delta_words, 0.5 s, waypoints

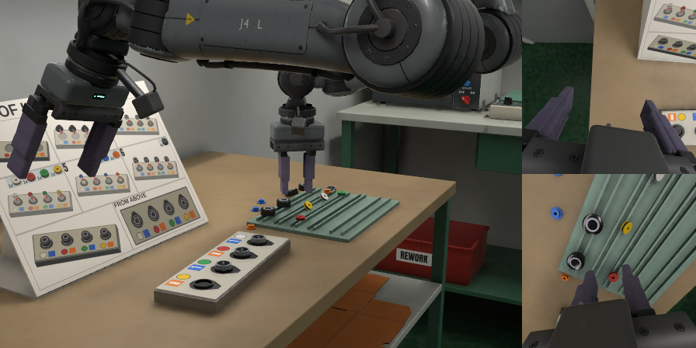R 68 357 1324, 0 100 0, 99 0 17, 36. L -250 202 852, -43 90 11, 58 18 80, 94. Base. Camera 430, 0 24 97, 100 0 0

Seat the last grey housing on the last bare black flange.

R right 75 down 1 away 176 tipaway 1 cw 30 L right 0 tipaway 0 B500500500
